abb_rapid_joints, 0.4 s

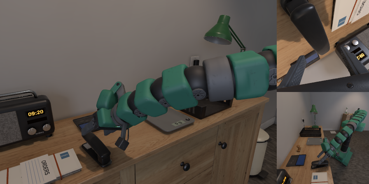R joints -29 32 16 2 -24 10 64, 951 -4 79, 74 -27 -62, 58 72 38, 72. Torso joints 377. Camera 718 493 388, 18 -93 -32, -98 -18 -1
MoveAbsJ [-29.1,32.3,16.0,2.0,-23.8,9.6,64.1], vmax, fine, tool0;
g_MoveTo 72.0;
Set_torso [377.3];

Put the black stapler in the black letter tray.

MoveAbsJ [-24.0,34.4,12.0,0.0,-24.1,10.5,67.1], vmax, fine, tool0;
